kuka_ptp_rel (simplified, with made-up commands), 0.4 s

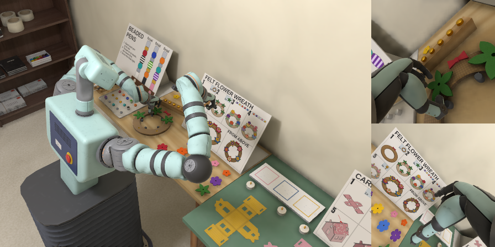R joints 94 97 -38 123 132 -112 90, 436 -281 360, 0 0 -100, 100 0 0, 61, tips 13 -11 103, 13 89 104, 5 37 63. L joints 87 63 -93 119 61 -89 135, 529 202 16, 6 2 -100, -95 -29 -7, 26, tips 13 -11 90, 14 -64 92, 5 -36 59. Torso joints 174. Base. Camera -309 -1052 1253, 48 57 -66, 77 -64 0

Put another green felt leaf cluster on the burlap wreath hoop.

R: PTP_REL {A1 -0.06, A2 0.01, A3 0.00, A4 0.02, A5 -0.04, A6 0.06, A7 -0.03}
L: PTP_REL {A1 4.52, A2 3.05, A3 1.73, A4 2.99, A5 6.57, A6 -2.14, A7 -1.65}
L: GRIP(23.8)
L: SET_thumb({thumb_x 1.0, thumb_y -2.4, thumb_z 0.3})
L: SET_index({index_x -0.5, index_y -1.1, index_z 0.0})
L: SET_middle({middle_x 0.0, middle_y 0.0, middle_z 2.6})
